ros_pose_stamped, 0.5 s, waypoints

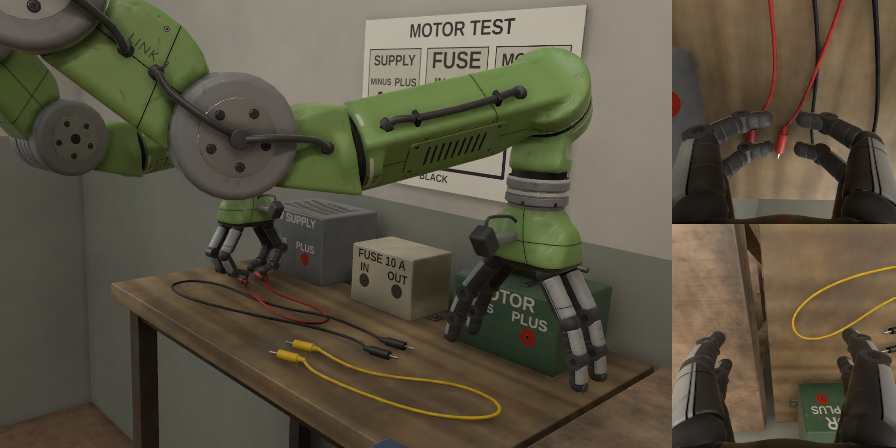R 424 -332 81, 0 0 -100, 0 100 0, 126, tips 18 -74 147, 18 74 147, -18 74 147, -18 -74 147. L 458 216 16, -1 -7 -100, -100 -1 1, 22, tips 18 19 131, 18 -19 131, -18 -19 131, -18 19 130. Base. Camera -144 -673 336, 65 73 -21, 75 -66 4
right_pose: {position: {x: 0.4242, y: -0.3319, z: 0.0814}, orientation: {x: 0.000, y: -1.000, z: 0.000, w: 0.001}}
right_gripper: {position: 0.1261}
right_thumb: {thumb_x: 0.0184, thumb_y: -0.0738, thumb_z: 0.1467}
right_index: {index_x: 0.0184, index_y: 0.0737, index_z: 0.1467}
right_middle: {middle_x: -0.0184, middle_y: 0.0737, middle_z: 0.1467}
right_ring: {ring_x: -0.0184, ring_y: -0.0737, ring_z: 0.1467}
left_pose: {position: {x: 0.4580, y: 0.2160, z: 0.0160}, orientation: {x: 0.711, y: -0.702, z: 0.020, w: 0.026}}
left_gripper: {position: 0.0220}
left_thumb: {thumb_x: 0.0184, thumb_y: 0.0192, thumb_z: 0.1306}
left_index: {index_x: 0.0184, index_y: -0.0188, index_z: 0.1306}
left_middle: {middle_x: -0.0184, middle_y: -0.0188, middle_z: 0.1306}
left_ring: {ring_x: -0.0184, ring_y: 0.0191, ring_z: 0.1301}
base: {forward: 0.0000, left: 0.0000, turn_left: 0.000}

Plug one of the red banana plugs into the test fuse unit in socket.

right_pose: {position: {x: 0.4242, y: -0.3319, z: 0.0814}, orientation: {x: 0.000, y: -1.000, z: 0.001, w: 0.001}}
right_index: {index_x: 0.0184, index_y: 0.0736, index_z: 0.1467}
right_middle: {middle_x: -0.0184, middle_y: 0.0736, middle_z: 0.1467}
left_pose: {position: {x: 0.4478, y: 0.2156, z: -0.0001}, orientation: {x: 0.722, y: -0.691, z: 0.021, w: 0.025}}
left_gripper: {position: 0.0217}
left_thumb: {thumb_x: 0.0184, thumb_y: 0.0193, thumb_z: 0.1300}
left_index: {index_x: 0.0184, index_y: -0.0189, index_z: 0.1305}
left_middle: {middle_x: -0.0184, middle_y: -0.0189, middle_z: 0.1305}
left_ring: {ring_x: -0.0184, ring_y: 0.0193, ring_z: 0.1302}
base: {forward: 0.0002, left: 0.0001, turn_left: 0.000}
